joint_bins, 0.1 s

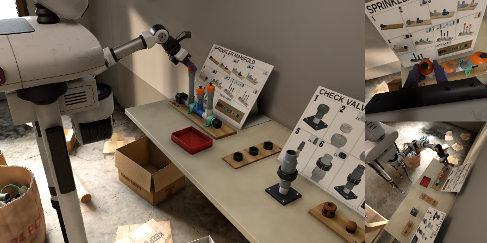R joints -86 94 69 98 91 67 -11, 784 299 221, 69 -4 -72, -6 -100 0, 34. Torso joints 518. Base. Camera 38 -832 664, 47 75 -47, 85 -52 1

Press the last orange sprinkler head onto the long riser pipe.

128 126 130 129 130 127 128 0 128 128 128 128
